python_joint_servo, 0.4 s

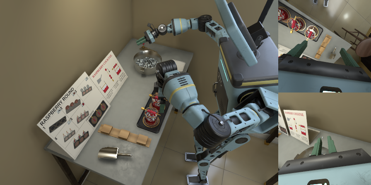R joints 84 76 -86 80 -42 17 -54, 603 -521 1050, 87 28 -41, 31 -95 -1, 20. L joints 124 39 -92 102 109 -97 63, 439 177 1188, 0 0 -100, 1 100 0, 110. Torso joints 498. Base. Camera 514 847 1970, 4 -68 -74, -100 -7 1
right.servo_j([1.474, 1.334, -1.499, 1.394, -0.736, 0.305, -0.944])
right.gripper.move(0.020)
left.servo_j([2.171, 0.678, -1.611, 1.775, 1.905, -1.701, 1.108])
left.gripper.move(0.110)
torso.move(0.498)
base.move(0.000, 0.000, 0.000)

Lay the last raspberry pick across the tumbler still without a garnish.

right.servo_j([1.307, 1.347, -1.406, 1.380, -0.688, -0.004, -0.924])
